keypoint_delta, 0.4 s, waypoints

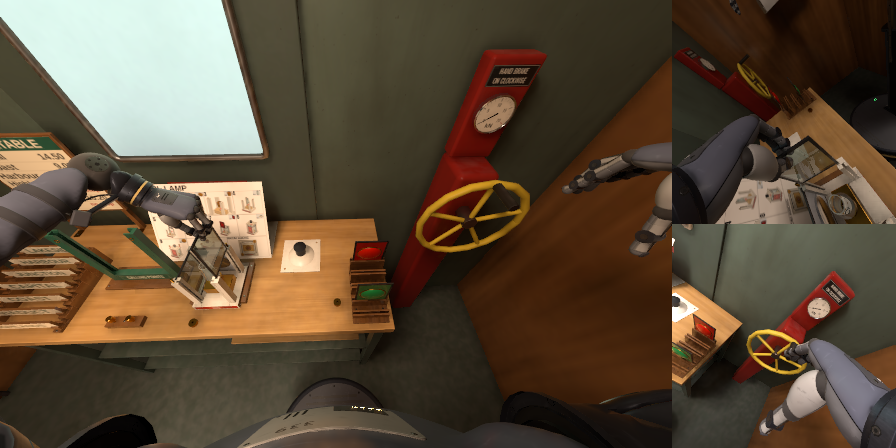R 387 237 221, 0 100 0, -5 0 100, 96, tips 15 -12 123, 21 106 124, 4 106 125, -13 107 122, -28 104 102. L -348 453 349, 10 100 1, -100 10 -1, 0, tips 15 -42 124, 24 -56 125, 6 -56 125, -11 -42 56, -22 -42 51. Base. Camera 769, 0 76 65, 100 0 0

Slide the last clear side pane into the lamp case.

R500500500t500500500i500500500 L501508500t500486495i498508497m499508496r500500500l500500500 B500500500
